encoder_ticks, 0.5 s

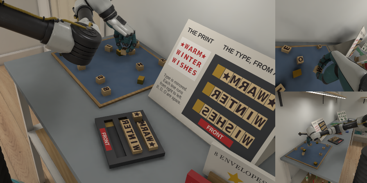R joints 2 63 95 28 -105 110, 336 -639 78, 0 0 -100, -35 -93 0, 17, tips 15 30 124, 23 62 125, 6 61 125, -10 42 56, -22 41 51. Torso joints 312. Base. Camera -682 -519 635, 78 -14 -60, -14 -99 6
2070,2765,3126,2368,848,3299,17,15,30,124,23,62,125,6,61,125,-10,42,56,-22,41,51,312,0,0,2048

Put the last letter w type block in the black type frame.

2071,2765,3126,2369,847,3299,2,16,43,120,23,57,123,6,54,122,-11,42,57,-21,41,51,312,1,2,2040
